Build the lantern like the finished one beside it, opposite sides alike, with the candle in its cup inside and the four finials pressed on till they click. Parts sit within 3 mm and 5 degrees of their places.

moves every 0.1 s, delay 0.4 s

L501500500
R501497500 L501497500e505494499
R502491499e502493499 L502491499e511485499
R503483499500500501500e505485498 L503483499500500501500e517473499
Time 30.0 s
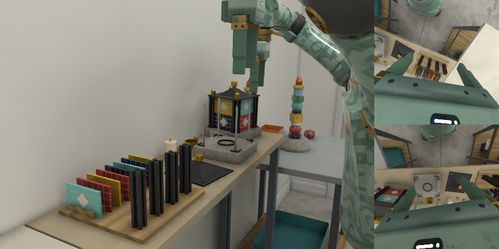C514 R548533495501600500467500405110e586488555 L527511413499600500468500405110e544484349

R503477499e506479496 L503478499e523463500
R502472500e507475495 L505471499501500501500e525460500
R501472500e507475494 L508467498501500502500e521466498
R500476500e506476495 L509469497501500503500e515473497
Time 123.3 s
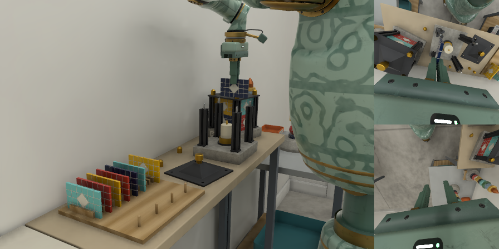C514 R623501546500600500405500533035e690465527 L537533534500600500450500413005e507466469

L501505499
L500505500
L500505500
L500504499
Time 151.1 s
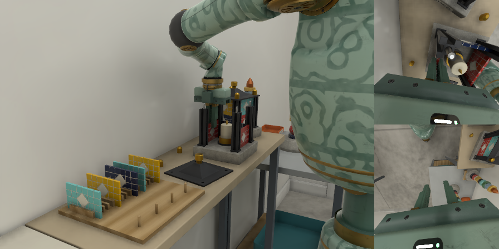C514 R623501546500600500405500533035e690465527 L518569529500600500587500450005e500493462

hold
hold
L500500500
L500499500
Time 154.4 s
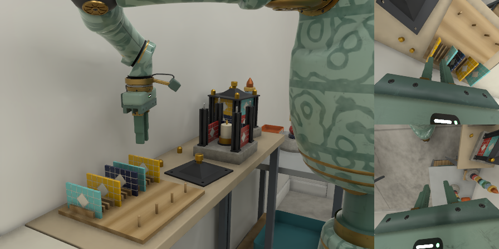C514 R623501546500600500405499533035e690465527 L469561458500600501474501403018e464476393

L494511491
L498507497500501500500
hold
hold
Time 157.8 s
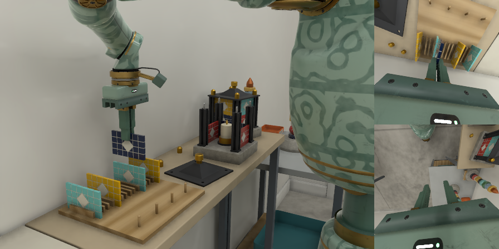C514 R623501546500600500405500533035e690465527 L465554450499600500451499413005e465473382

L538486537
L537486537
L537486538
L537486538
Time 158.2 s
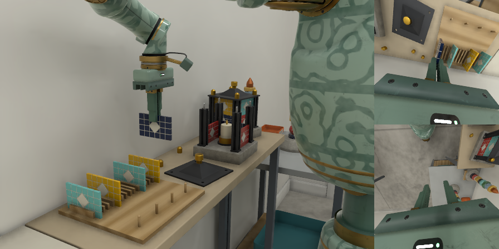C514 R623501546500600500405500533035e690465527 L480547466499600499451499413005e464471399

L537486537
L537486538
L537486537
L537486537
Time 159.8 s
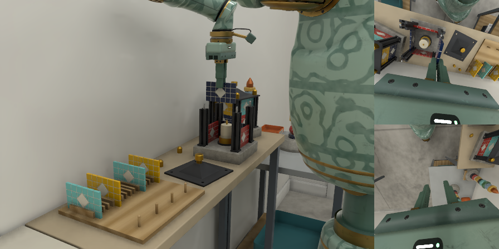C514 R623501546500600500405500533035e690465527 L523533510500600500451500413005e483466451

L500502499501500499500
L500504499
L500505500500501499500
L500505500
L500505500500500500500
L500505499
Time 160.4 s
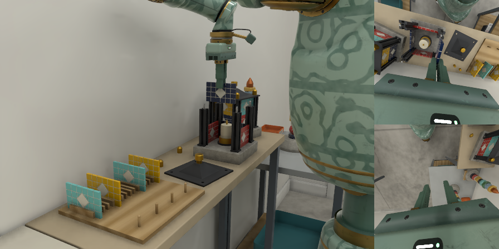C514 R623501546500600500405500533035e690465527 L524533510500600500450501413005e483467451

L500505499
L500505499
L500505500
L500505500
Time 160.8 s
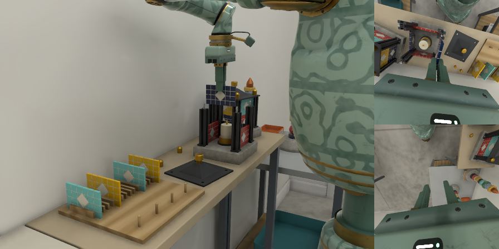C514 R623501546500600500405500533035e690465527 L523535511501600501450501414005e483468451

L500505499
L501505499
L501505499
L500503500
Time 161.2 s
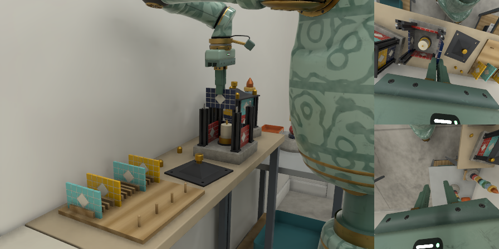C514 R623501546500600500405500533035e690465527 L523538510501600501450501414005e483470451

L500501500
hold
hold
L500508499
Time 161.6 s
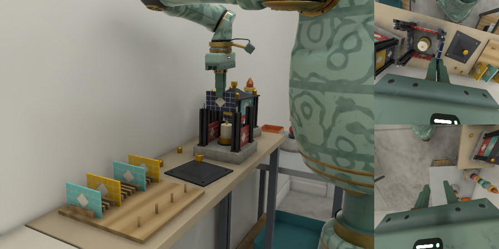C514 R623501546500600500405500533035e690465527 L523540510501600501450501413005e483471451

L500518499
L500530499
L500537499
L500540499
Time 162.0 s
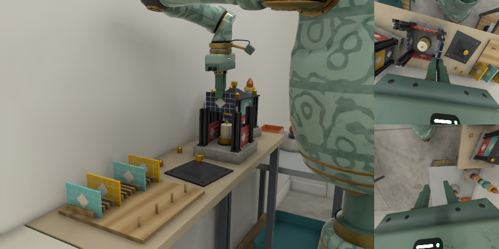C514 R623501546500600500405500533035e690465527 L523541510501600501450501413005e483471451

L501538500
L501532499
L501525499
L501517499
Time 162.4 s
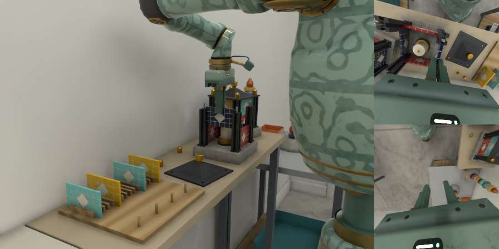C514 R623501546500600500405500533035e690465527 L523554510501600500450501413005e484478452

L501512499
hold
L501501499
hold
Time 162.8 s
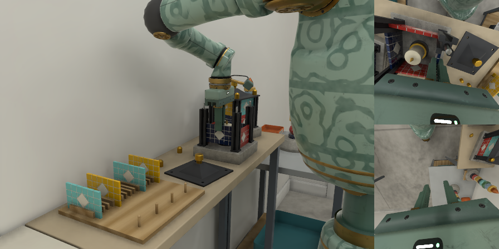C514 R623501546500600500405500533035e690465527 L523567510501600501450501413005e486486453

hold
L501500499500500499513
hold
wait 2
L499495500
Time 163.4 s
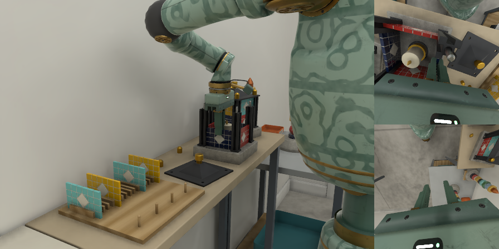C514 R623501546500600500405500533035e690465527 L523569510501600501450501413005e487488453

L499488500
L496480497
L490473490
L479477481
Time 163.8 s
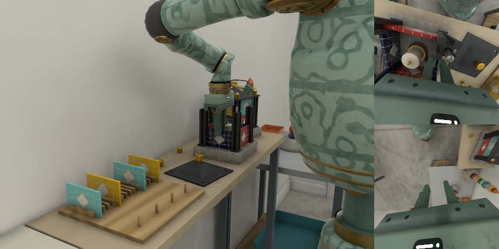C514 R623501546500600500405500533035e690465527 L523569510502600501450501413018e487488453

L468491472
L460502465499500501500
L458505464
L459505464
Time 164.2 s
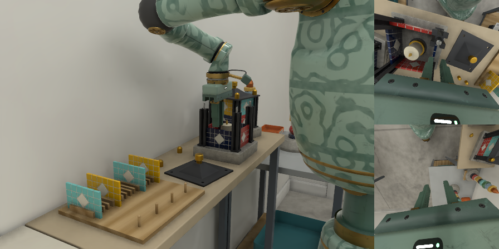C514 R623501546500600500405500533035e690465527 L521560508502600501450502414018e484483450

L460506464
L459506463
L459506464
L459506464
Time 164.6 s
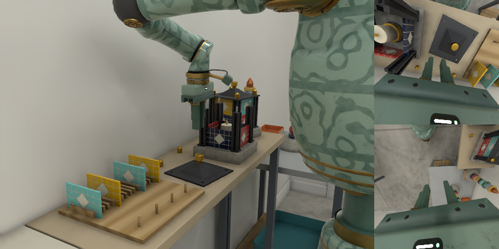C514 R623501546500600500405500533035e690465527 L504561494501600501450501414018e473480436

L459505464
L462505466500499501500
L466506470
L475508479
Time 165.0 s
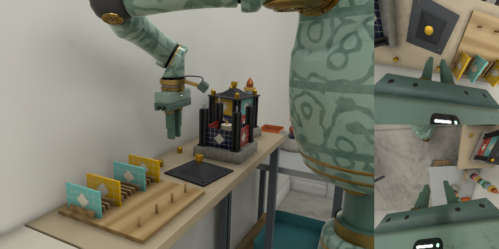C514 R623501546500600500405499533035e690465527 L487563479501600501450501414018e466479418

L487510489
L496508496
L499504499
hold
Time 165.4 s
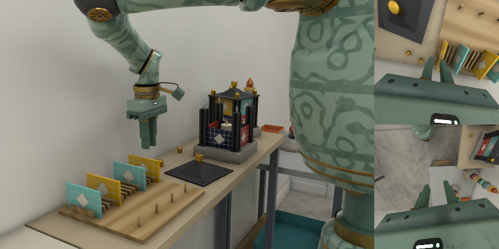C514 R623501546500600500405499533035e690465527 L472566465500600501450501413018e464478402

hold
hold
hold
hold
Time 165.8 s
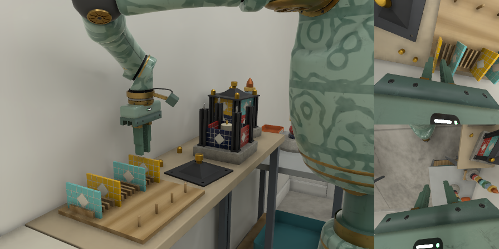C514 R623501546500600500405500533035e690465527 L470569463500600501450501413018e464479400

hold
L501507500
L501514500499499500500
L501517500
L500515500500500500500
L500509499
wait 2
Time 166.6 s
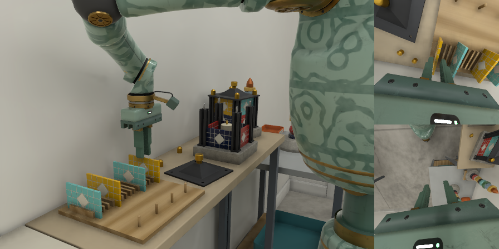C514 R623501546500600500405500533035e690465527 L470571464500600500451500413018e464481401

hold
L500500500500500500482
hold
hold
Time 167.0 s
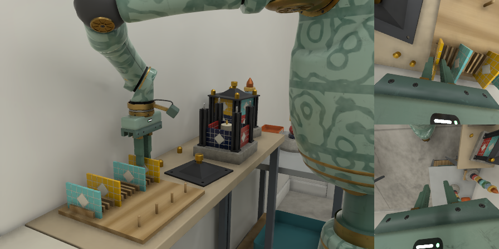C514 R623501546500600500405500533035e690465527 L470576464500600500451500413018e464483402

hold
L501496500
L501488500
L500477501
L501466501
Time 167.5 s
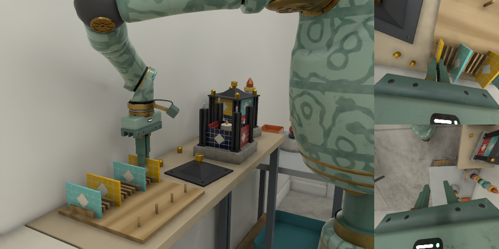C514 R623501546500600500405500533035e690465527 L470576464500600500451500413005e464483402

L504459504
L508457508
L514460516
L522464524
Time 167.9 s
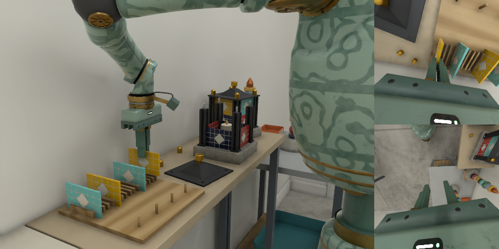C514 R623501546500600500405500533035e690465527 L470569464500600500451500413005e464481401

L530471531
L535477536
L536482537
L536484538
